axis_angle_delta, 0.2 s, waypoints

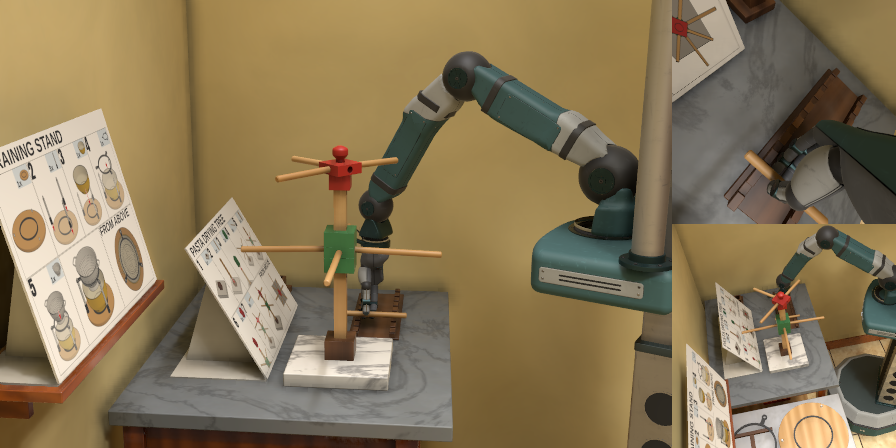R 564 37 42, -25 55 -80, 34 -72 -60, 7, tips 15 36 124, 21 58 125, 4 59 125. Base. Camera -419 1698 754, 52 -81 -26, -84 -54 0

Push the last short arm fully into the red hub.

position: -0.5 -0.4 3.5; rotation: 0.00 0.00 -1.00 6.1; gripper: 0.0; thumb: 0.1 1.1 -0.4; index: -0.1 -0.7 -0.2; middle: 0.0 -0.5 -0.2
base: 0.0 0.0 0.0
